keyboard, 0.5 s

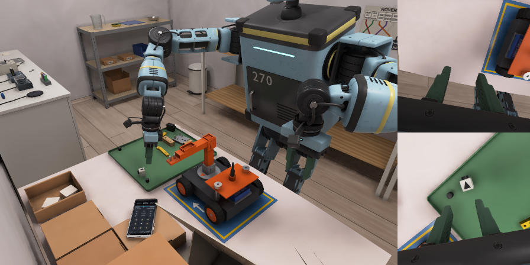R -205 630 870, -15 98 -14, -23 10 97, 38. L 256 470 587, 0 100 0, -63 0 77, 42. Base. Camera 1517, -1 51 86, 100 2 0

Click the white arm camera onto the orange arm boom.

R> a18 f24 w1 i3 q4 j4 L> d27 r1 s19
